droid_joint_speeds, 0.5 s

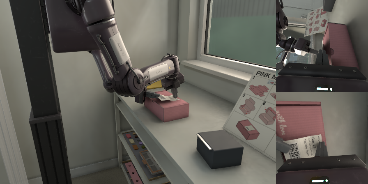R joints 18 2 -29 81 -35 -71 -22, 531 19 93, 31 20 -93, 95 -6 30, 0. L joints 30 42 -105 87 49 10 -39, 434 40 98, 70 -71 -10, -8 7 -99, 0. Torso joints 840. Base. Camera -49 -873 477, 36 88 -32, 92 -39 -3

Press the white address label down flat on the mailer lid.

[0.00, 0.00, 0.00, 0.00, 0.01, 0.00, 0.00, 1.00, 0.00, 0.00, 0.00, 0.01, 0.00, -0.01, 0.00, 0.88, 0.000, 0.000, 0.000, 0.000]
